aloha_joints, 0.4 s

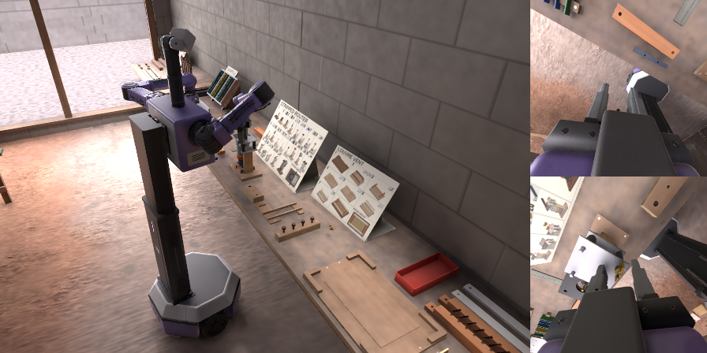R joints 123 8 61 105 99 74 -67, 396 30 244, 0 -1 -100, -81 -59 1, 43. L joints 84 111 97 121 -52 -110 55, 329 500 254, 0 0 -100, 17 -98 0, 34. Torso joints 811. Base. Camera -543 -1534 1131, 48 70 -52, 82 -57 -1
[1.468, 1.942, 1.699, 2.111, -0.907, -1.919, 0.967, 0.36, 2.154, 0.146, 1.066, 1.829, 1.733, 1.295, -1.163, 0.45, 0.811, 0.000, 0.000, 0.000]

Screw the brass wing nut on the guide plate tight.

[1.468, 1.943, 1.700, 2.111, -0.905, -1.921, 0.967, 0.36, 2.120, 0.162, 1.094, 1.824, 1.687, 1.333, -2.093, 0.45, 0.810, 0.000, 0.000, 0.000]
